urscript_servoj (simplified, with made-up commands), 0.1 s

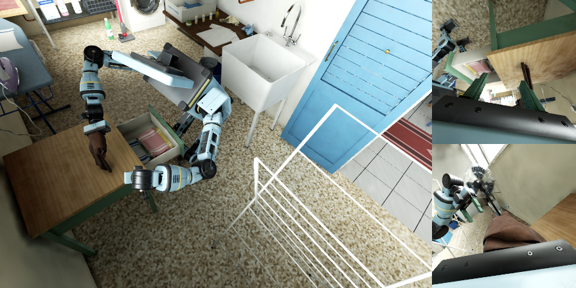R joints 151 32 -127 102 97 16 -156, 634 -1 908, 46 87 -18, 83 -49 -25, 5. L joints 108 38 -39 76 101 -107 -85, 597 239 892, -10 -61 -79, 84 -47 26, 69. Torso joints 236. Base. Camera 742 760 1806, -48 -34 -81, -68 73 10
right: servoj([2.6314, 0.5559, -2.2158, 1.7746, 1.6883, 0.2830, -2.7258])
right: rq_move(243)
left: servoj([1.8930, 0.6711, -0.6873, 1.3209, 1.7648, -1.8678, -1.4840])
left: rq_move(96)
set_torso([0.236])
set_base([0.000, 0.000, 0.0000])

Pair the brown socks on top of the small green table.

right: servoj([2.6347, 0.5549, -2.2165, 1.7710, 1.6204, 0.2774, -2.6751])
right: rq_move(249)
